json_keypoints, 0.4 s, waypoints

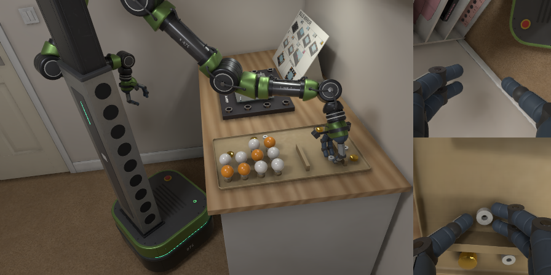R 373 -770 821, 0 0 -100, 45 89 0, 22, tips 0 -20 146, 12 19 147, -12 19 147. L 164 219 790, 39 0 -92, -92 0 -39, 46, tips 0 32 145, 12 -31 147, -12 -30 147. Base. Camera -439 -1171 1594, 46 65 -61, 75 -65 -12
{"right": {"points": [373.1, -770.3, 941.2, 363.3, -788.9, 821.2, 382.3, -751.6, 821.1], "thumb": [0.0, -19.7, 145.8], "index": [11.5, 19.2, 147.0], "middle": [-11.5, 19.2, 146.9]}, "left": {"points": [116.9, 219.2, 900.8, 133.4, 219.3, 777.5, 193.8, 219.2, 803.0], "thumb": [0.0, 32.1, 145.5], "index": [11.5, -30.6, 146.6], "middle": [-11.5, -30.5, 146.8]}, "base": [0.0, 0.0, 0.000]}

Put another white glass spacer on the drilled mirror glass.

{"right": {"points": [373.2, -770.1, 939.5, 368.3, -778.9, 819.5, 377.3, -761.1, 819.5], "thumb": [0.0, -10.4, 145.1], "index": [11.5, 9.1, 146.2], "middle": [-11.5, 9.4, 146.0]}, "left": {"points": [117.0, 218.9, 900.8, 133.6, 219.0, 777.5, 194.1, 218.9, 803.2], "thumb": [0.0, 32.8, 145.9], "middle": [-11.5, -30.9, 146.5]}}
